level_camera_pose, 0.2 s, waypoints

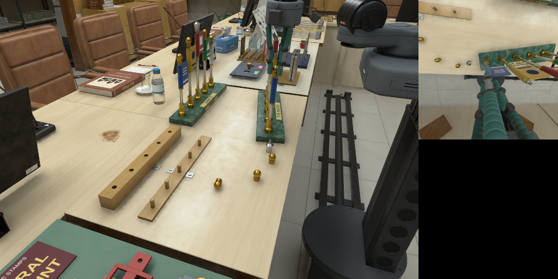R 212 282 897, 0 100 2, -45 -2 89, 22. Base. Camera 535, 0 52 86, 100 0 0
R553571474500600502455498589022 B500500500

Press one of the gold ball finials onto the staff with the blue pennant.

R553571474499600502455498589021
